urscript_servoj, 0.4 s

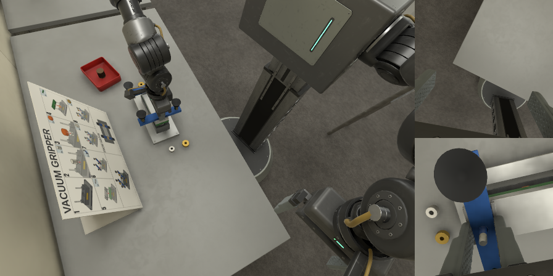R joints 91 24 -114 106 -67 -6 7, 476 -175 121, 0 0 -100, -27 -96 0, 25. L joints 138 33 -134 95 -74 37 141, 533 342 434, 0 0 -100, 0 -100 0, 110. Torso joints 842. Base. Camera 714 206 840, -38 -25 -89, -73 67 12
servoj([1.5800, 0.4124, -1.9811, 1.8509, -1.1730, -0.1026, 0.1199]) # right
rq_move(196) # right
servoj([2.4033, 0.5787, -2.3306, 1.6509, -1.2916, 0.6482, 2.4695]) # left
rq_move(0) # left
set_torso([0.842])
set_base([0.000, 0.000, 0.0000])

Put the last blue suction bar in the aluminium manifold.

servoj([1.5790, 0.4115, -1.9812, 1.8480, -1.1728, -0.1024, 0.1182]) # right
rq_move(167) # right
set_base([0.000, 0.000, -0.0002])
